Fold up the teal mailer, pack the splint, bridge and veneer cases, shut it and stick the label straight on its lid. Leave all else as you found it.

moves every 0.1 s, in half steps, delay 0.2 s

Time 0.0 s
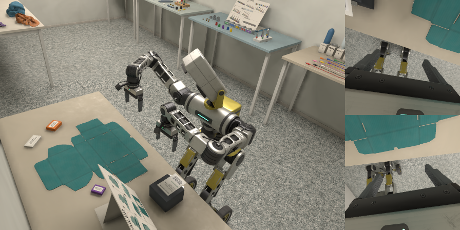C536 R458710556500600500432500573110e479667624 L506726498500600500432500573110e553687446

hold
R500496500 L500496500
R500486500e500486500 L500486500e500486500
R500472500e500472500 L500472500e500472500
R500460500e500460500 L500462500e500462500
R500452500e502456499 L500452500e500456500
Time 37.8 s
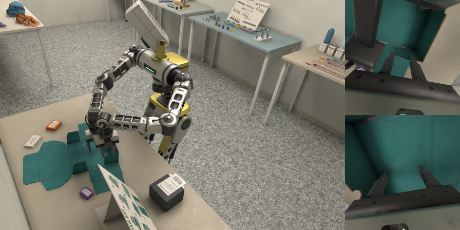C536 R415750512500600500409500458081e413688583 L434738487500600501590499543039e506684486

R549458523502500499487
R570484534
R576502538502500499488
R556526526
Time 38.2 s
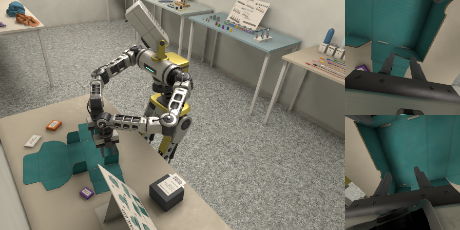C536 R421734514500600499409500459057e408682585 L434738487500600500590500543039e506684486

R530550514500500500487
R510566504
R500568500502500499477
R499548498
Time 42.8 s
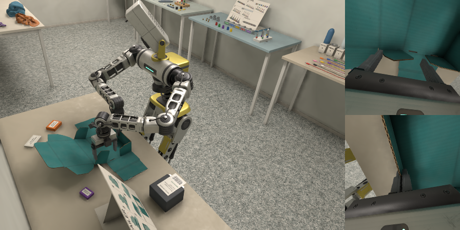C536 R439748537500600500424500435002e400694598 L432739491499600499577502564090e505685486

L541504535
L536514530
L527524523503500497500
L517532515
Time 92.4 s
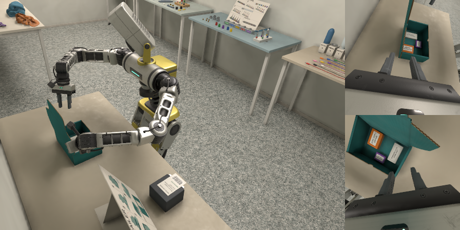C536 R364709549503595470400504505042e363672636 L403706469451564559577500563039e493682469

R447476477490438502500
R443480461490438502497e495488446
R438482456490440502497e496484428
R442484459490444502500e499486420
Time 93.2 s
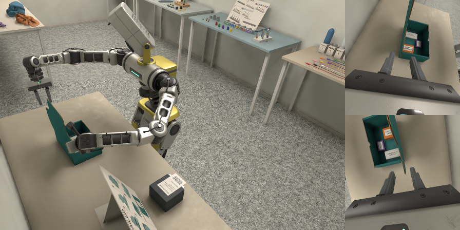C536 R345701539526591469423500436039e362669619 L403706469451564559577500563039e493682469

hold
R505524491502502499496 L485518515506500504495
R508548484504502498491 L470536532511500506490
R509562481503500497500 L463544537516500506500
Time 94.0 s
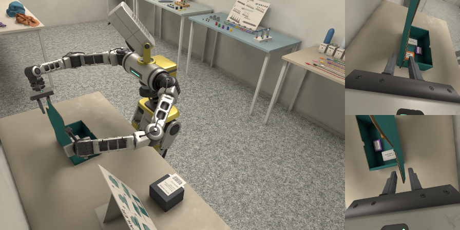C536 R347713536527591470423502437030e363674617 L395715477448555565577497564029e489688472

R500500500500500500485 L500500500500500500485
hold
hold
hold
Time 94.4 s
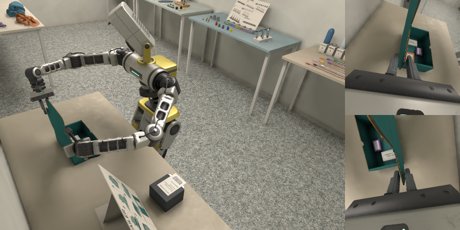C536 R347714535527591470423502437015e363675617 L395716477448555565577497564014e489690472

R500500500500500500485 L500500500500500500485
hold
hold
hold
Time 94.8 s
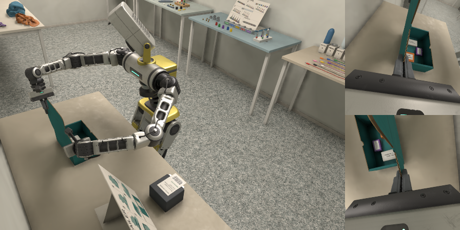C536 R347714535527591470423502437002e363675617 L395716477448555565577498564002e489690472

R508498503500522500500 L504502505500480500500
R513498505500542500500 L509502511499458498500
R518498508500550500500 L513502516497450499500e592500488
R518500506502550499500 L511502515499450498500
R517500504502550499500e499490533 L509502516499450498500
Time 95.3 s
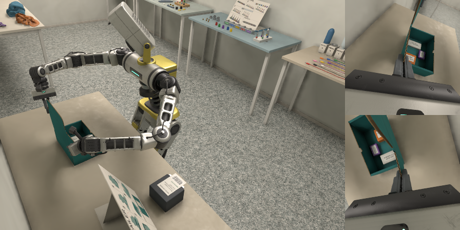C536 R349714537518592464409501458002e362675623 L397716479433555550559498581002e503691470

R517500504502550499500e499488529 L507504517498450496500
R516498502502550499500e500494515 L506504519498452496500
R515498500502548499500 L506504519500454496500e520500502
R514498498502548499500 L503506518500454496500e503524507
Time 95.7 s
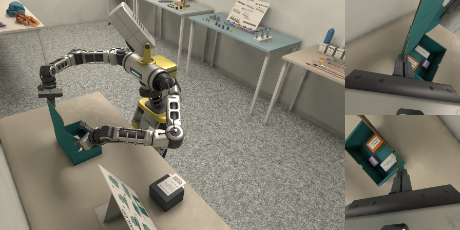C536 R353714538506592461401501489002e362674629 L398715482420555525529499596002e513688469

R516500498500550500500 L498506516498452496500
R516500496502550499500 L496506517498452496500
R517498493502550499500 L496506517500450496500
R516498491502550499500 L495506515501450497500
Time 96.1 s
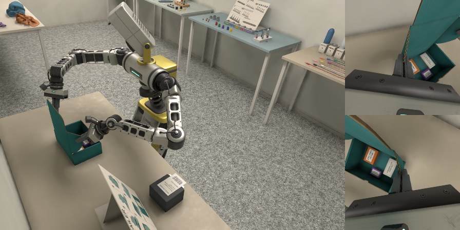C536 R356714537489592462405501530002e362674629 L399715486417555492489499599002e513693471

R516500491502550499500 L493506514501450497500
R513500490502550499500 L490506513499450498500
R513500490500548500500e502492458 L490506513499452498500
R517502493495544504500 L495508513497456503500
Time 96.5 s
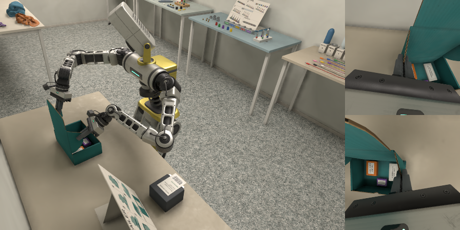C536 R360714536477592468420500559002e362674625 L398715490425556465457499590002e503700474

R519506499491538510500 L501512513491462510500e447528533
R521514509482524520500 L511518515482476520500e487528525
R526522520474508530500 L522524517476490530500e525532518
R528526525469500535500 L527530519472496536500e541534515
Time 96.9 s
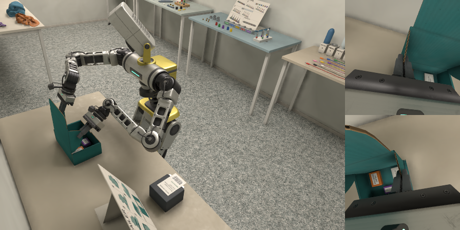C536 R363714535462588472441500581002e363673618 L397716493435548441433499574002e488708482

R527530523470500536500 L527532517470498536500
R523532519470502536500 L523536514470498536500
R520532518469502535500 L522536512469498535500
R514522512481500521500 L515526509481498521500
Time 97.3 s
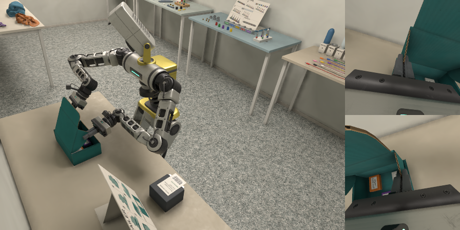C536 R370721540438563453442503581002e364683626 L403722498426510433432496574002e497716486

R504508505492500508500 L507512501492498508500
hold
hold
hold
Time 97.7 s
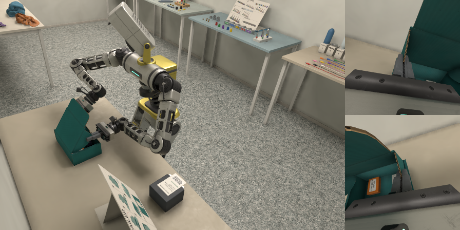C536 R371724541432551448441504581002e365688627 L405725500426496433433496574002e499719488

hold
R499500498502500499510
R499500498502500499507
R500500500499500498500
L499504498502498499500
R500500500500500500508
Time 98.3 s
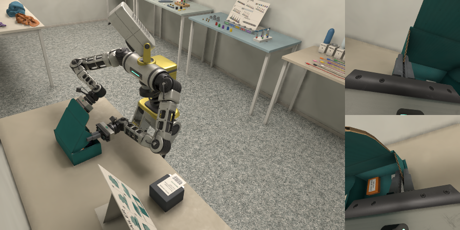C536 R371724541432552448441504581008e365688627 L405725500426496433433496574002e499719488

hold
hold
hold
R506494504
R521484515
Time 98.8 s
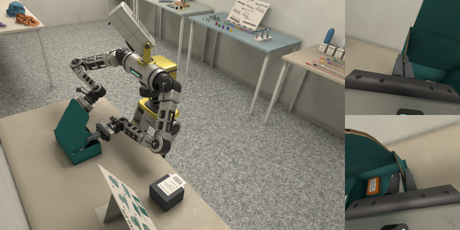C536 R371724541432552448441504581016e365688627 L405725500426496432433496574002e499719489

R532476524e497492497
R533474527e497490497
R506478530508490499510
R452484535523472499500
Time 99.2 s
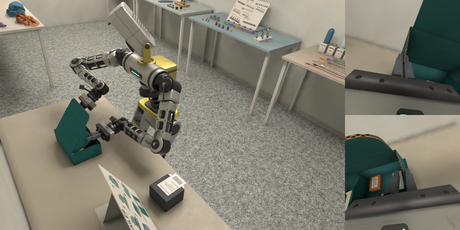C536 R377719546432552448441504581016e365686627 L405725500426496433433495574002e499719489

R418484536536456498523
R425476529540450496500
R448466515539448495514
R468460502539448495500
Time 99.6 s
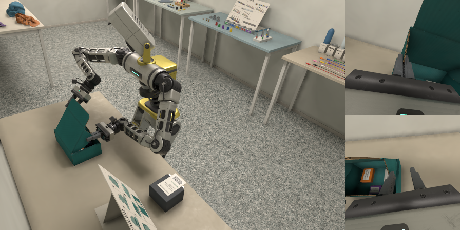C536 R366716552445563445424491565039e365676644 L405725500426496432433496574002e499719489

R481456497540448496514
R485454495540446496500
R488456492542446496513
R492456486542446496500e485456439
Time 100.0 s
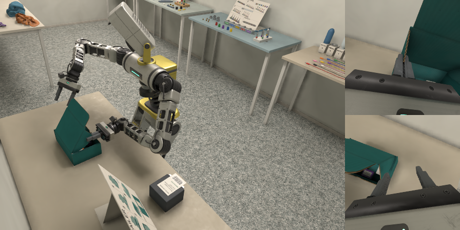C536 R359706553472582450404480521067e367663652 L405725500426496433433496574002e499719489

R502454473542446496512
R513454453540448498500
R523454436540448498511
R529452423540448498500
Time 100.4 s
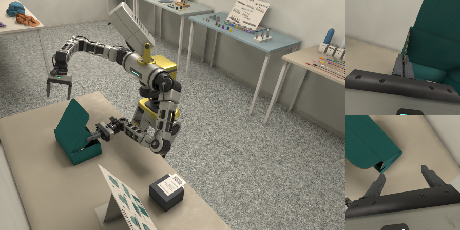C536 R358697549489594467403482482092e364656641 L405725500426496432433496574002e499719489

R535458418538450497507
R543476415532460498500
R551500414521472498500e547486379
R562530414509486501500e545502399
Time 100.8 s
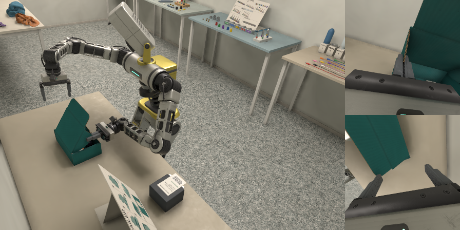C536 R365688532499600493417496444110e366648611 L405725500426496433433496574002e499719489

R558542426e535516427
R533528460e518512460
R508508488e504502490
hold
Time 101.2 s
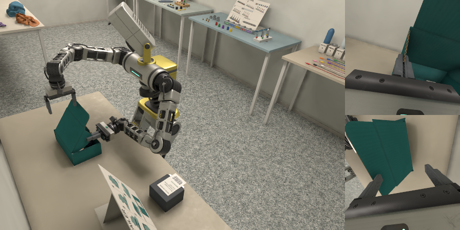C536 R377693515499600501423500437110e376648587 L405725500426496433433496574002e499719489

hold
R518516516502500495500
R535532533507500491500
R538544534512500486500
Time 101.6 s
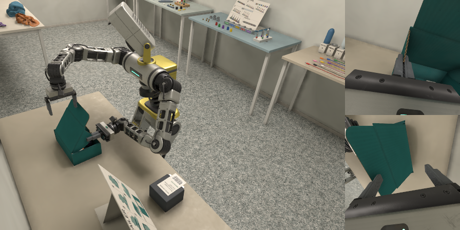C536 R379695517501600501423501437110e375649588 L405725500426496433433496574002e499719489

R533552527515498483500 L500502496
R524562520518498480500
R514566514519498477492e504540483
R508556510514498486500
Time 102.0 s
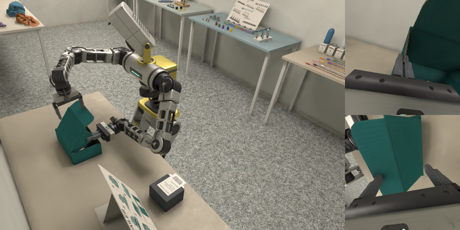C536 R385703522511599508423513437109e373653589 L405725500426495433434495575002e499719489

R505546507505500496489
R505538507499500503500
R502534506494500507489
R497528499487500516500
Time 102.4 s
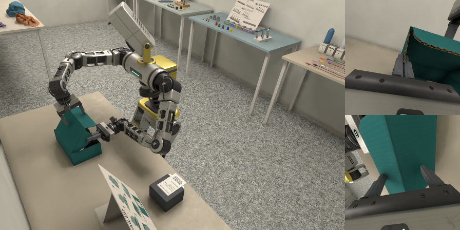C536 R387713524520597516425525439090e373660587 L405725500426496433433496574002e499719489

R491526495481500523490
R491522493478500526490
R491520493480500524496
R493514494487500516500e495492513
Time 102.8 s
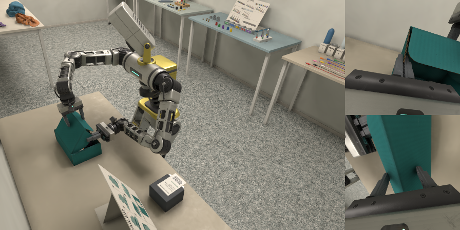C536 R386718523507600505423509437070e371660591 L405725499426496432433496574002e499719489

R495508498
hold
hold
L500500500500498500510
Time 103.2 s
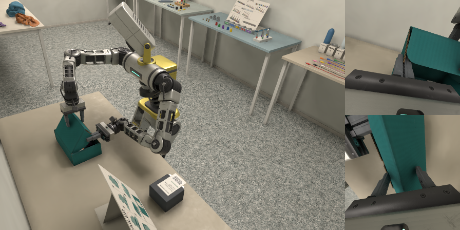C536 R386719522498600498423497437066e370659594 L405725499426497432432496574002e499719488

L500500500500498500506
hold
L500502500
L500502500500500500507
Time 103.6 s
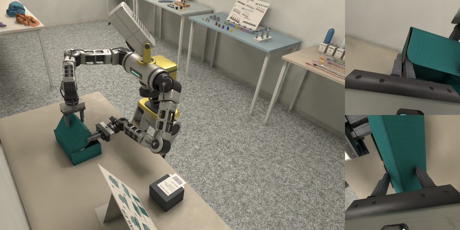C536 R386719523498600498423497437066e370659593 L405725499427497432432496573006e498719489

hold
hold
hold
L509502511
L529502529e508504503
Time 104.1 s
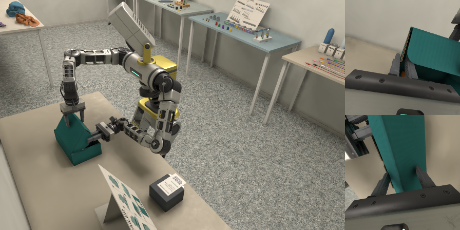C536 R386719523498600498423497437066e370659593 L405725499427497432432496573013e498719489

L544502542
L550502546
R499508498494500507490 L554496516499500498500
R500516500482500520490 L564486462497500497500e564466462
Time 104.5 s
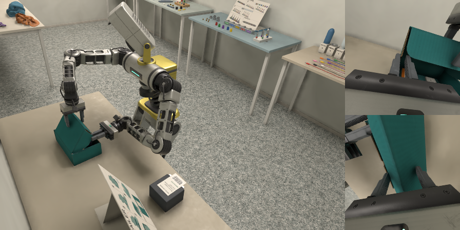C536 R385719523498600498423497437066e370659593 L412726506427497432432496573013e501722491

R503524503476500530500 L574482424491500489503e588434442
R504528505473500533500 L582486416486502476500e602416442
R508532508473500533497 L585492417479502465507e606404453
R508536510473500533500 L585494419475502461500e607396471
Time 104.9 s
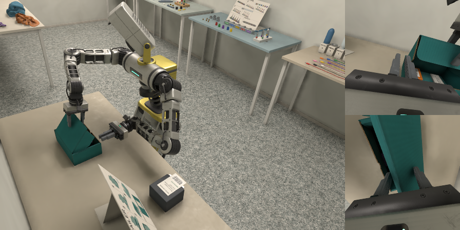C536 R386722523485598488424481438057e368658596 L424723499427498432432501573013e513715484

R508540510473500533500 L586494421472502460504e605388487
R508542510473500533500 L588496420472502460500
R509532507485500517500 L590498424474502459503
R508518508509500490500 L593496431474502459500
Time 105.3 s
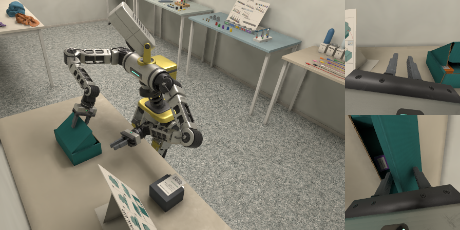C536 R388728525462587468433450445055e368660597 L443722482426507433438532572024e536692477

R508508508526500470506 L598494440474500459500
R508504508532500463500 L602496449474500459500
R507502506532500463504 L604496459474502459503
R509502507532500463500 L607496466473502457500e537408558
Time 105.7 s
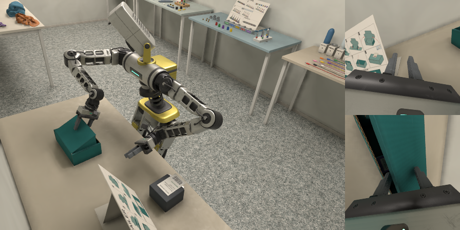C536 R390732527466590472431456443062e368661597 L466721465429517432456566562027e558662486

R510506509528500464509 L613496475472502458500e528414558
R513512510526500468500 L617494484472502458500
R513514510522500474504 L620494491473502457500
R510520509515500483500 L619496494473502457500
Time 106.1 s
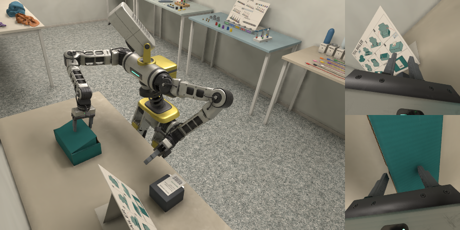C536 R392733528491599492423488437076e368664596 L490720459434524429482587546030e564643498

R506524504 L619496494474502459500
R503528503 L621494493472502460500
R503522501499500503500 L594494496478502468500
L545498499489500483500
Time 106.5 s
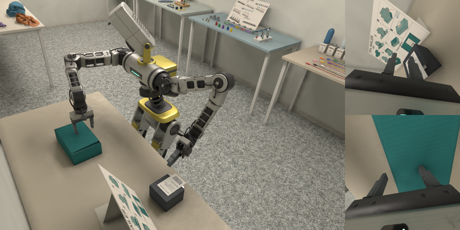C536 R394736529501600500423501437080e368666595 L512719457440529425509595530030e563633503

L510500498
R501508502
hold
hold
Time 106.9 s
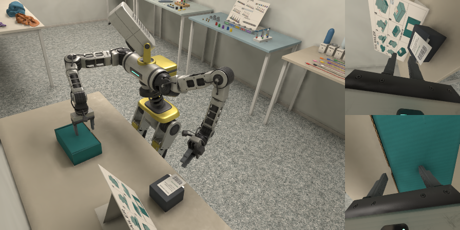C536 R394738529499600499423499437080e368667595 L525718457444530423523595520030e562630505

R489470509503498497495e495476513 L504532500493500509500
R472434516503500497471 L510564502485500517500
R447430509500500500500 L512580504482500520500e504628427
R426454505500500500474 L510574502482500520500e480628420
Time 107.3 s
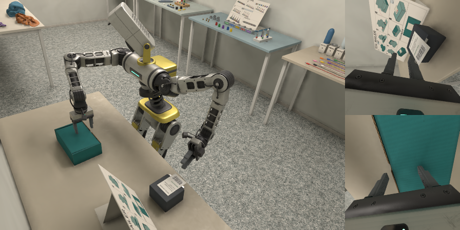C536 R391731531500600500423500437051e367663598 L526725457442522421517597515030e564641500

R411470505 L498556494486500514500e469598437
R411472505500502500475 L489538485491500510500
R411470505 L484520476
R416472502 L481508471
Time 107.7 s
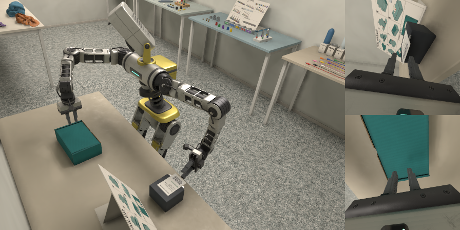C536 R376724532501600500423500437010e366660603 L526736456440508420506600506030e561659489

R449484502 L485502480
R483494501
hold
L502500499500498500496
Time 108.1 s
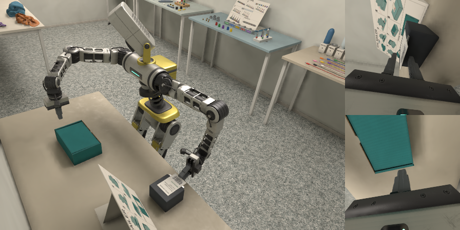C536 R362719533501600500422500437000e365659605 L523738452440507420505600505030e559663487

hold
hold
hold
L498500501500500500487
hold
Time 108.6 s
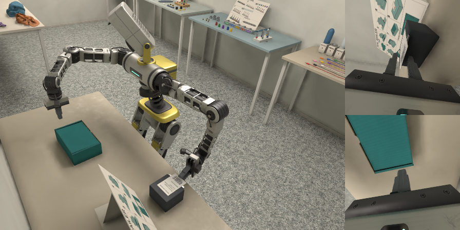C536 R363719533500600500422500437000e365659605 L523738452441507419505600505026e559663487

L500500500
L500500500500500500487
hold
hold
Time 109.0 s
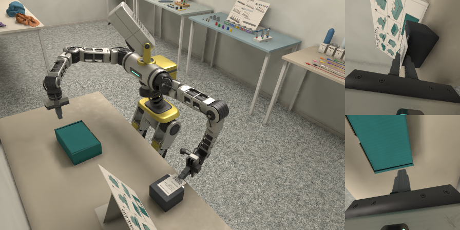C536 R363719533500600500422500437000e365659605 L523738452441507419505600505013e559663487

hold
hold
hold
L504484505
L509464507
